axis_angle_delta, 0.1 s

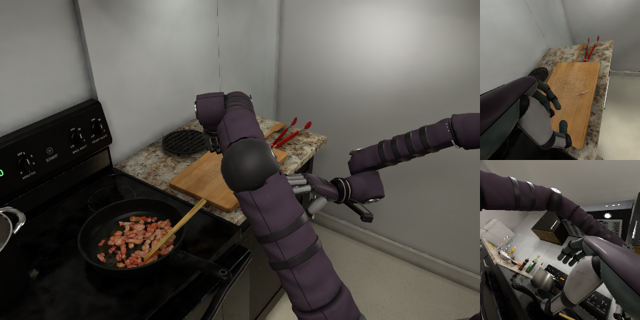R 387 226 1087, -16 88 -45, -9 45 89, 84, tips 15 -8 140, 21 92 141, 4 92 141, -12 93 136, -27 95 121. L 676 307 1067, -5 -20 -98, -100 -1 5, 11, tips 16 -22 122, 16 -61 123, 7 -35 80, -9 -32 70, -22 -32 63. Camera -371 450 1749, 83 -14 -54, -17 -99 -1

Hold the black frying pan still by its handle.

right position: -2.1 4.9 -2.1; rotation: -0.20 -0.95 0.24 12.5; gripper: 8.5; thumb: 0.0 0.0 0.0; index: 0.0 0.0 0.0; middle: 0.0 0.0 0.0; ring: 0.0 0.0 0.0
left position: 4.6 -3.0 -2.1; rotation: 0.63 -0.25 -0.73 10.3; gripper: 1.1; thumb: 0.0 0.0 0.0; index: 0.0 0.0 0.0; middle: 0.0 0.0 0.0; ring: 0.0 0.0 0.0; little: 0.0 0.0 0.0
